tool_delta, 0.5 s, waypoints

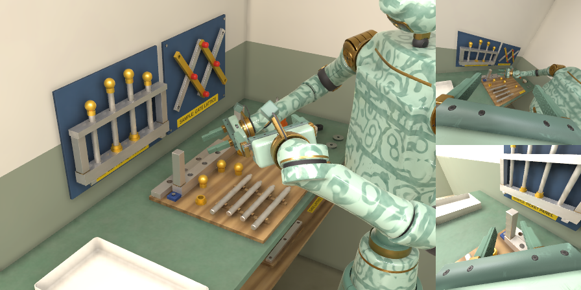R -33 854 1518, -92 32 -22, -31 -25 92, 50. L 97 492 933, -20 19 96, 95 -20 24, 110. Base. Camera 1057, 0 49 87, 100 0 0

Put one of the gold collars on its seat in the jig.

R428418548485459541500 L500500500 B500500500
